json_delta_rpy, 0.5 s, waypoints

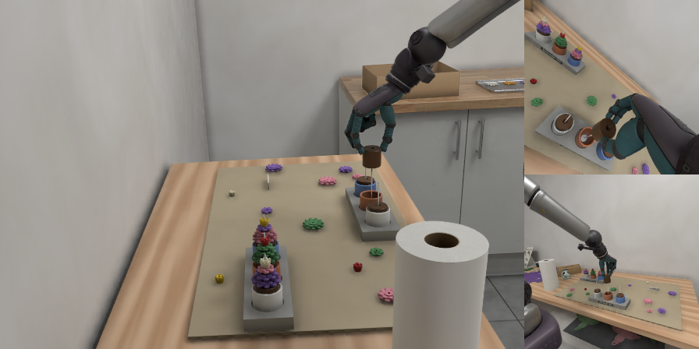R 482 -41 175, 0 0 -100, 100 7 0, 33, tips 15 22 124, 24 70 125, 6 69 125, -10 43 56, -22 41 51. Base. Camera 623 1150 575, 8 -93 -36, -100 -6 -5

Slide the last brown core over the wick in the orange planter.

{"arm": {"position": {"x": -0.6, "y": -1.2, "z": -37.7}, "grip": 0.19, "thumb": {"thumb_x": 1.2, "thumb_y": 12.6, "thumb_z": -2.8}, "index": {"index_x": -1.0, "index_y": -6.9, "index_z": -1.6}, "middle": {"middle_x": -0.1, "middle_y": -4.0, "middle_z": -1.5}, "ring": {"ring_x": -0.1, "ring_y": -0.6, "ring_z": 0.2}, "little": {"little_x": 0.7, "little_y": -0.9, "little_z": 0.7}}, "base": {"forward": -0.2, "left": 0.0, "turn_left": 0.0}}
